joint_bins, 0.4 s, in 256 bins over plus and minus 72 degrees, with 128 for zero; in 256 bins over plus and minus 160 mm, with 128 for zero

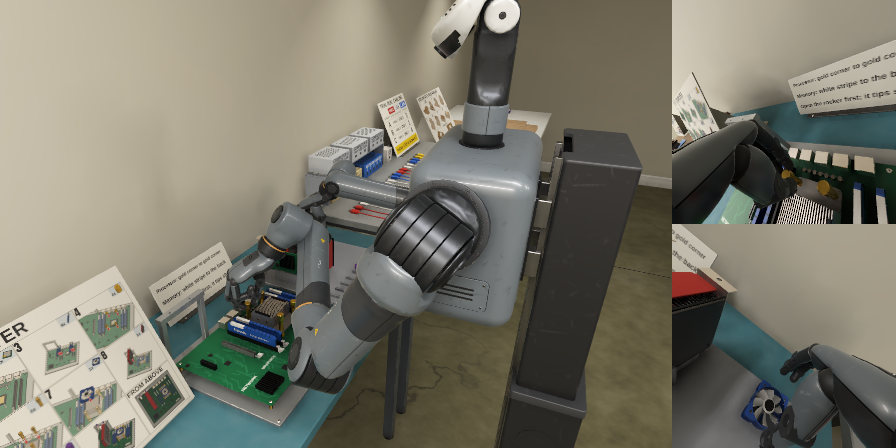R joints 7 43 -3 95 37 -62 11, 584 -442 54, 0 1 -100, 100 -5 0, 76, tips 17 0 123, 28 93 125, 6 93 125, -13 41 67. L joints 29 5 -52 94 -12 -111 94, 520 3 82, 0 0 -100, -74 -67 0, 11, tips 17 -32 124, 25 -59 125, 6 -59 125, -13 -40 66. Torso joints 711. Base. Camera -33 741 702, 37 -83 -43, -91 -41 0

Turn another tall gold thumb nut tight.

128 128 128 128 128 128 128 201 128 128 128 128 128 128 128 128 128 128 128 128 127 132 126 133 130 133 121 8 129 123 127 127 133 127 128 131 127 128 128 128 128 128 128 128
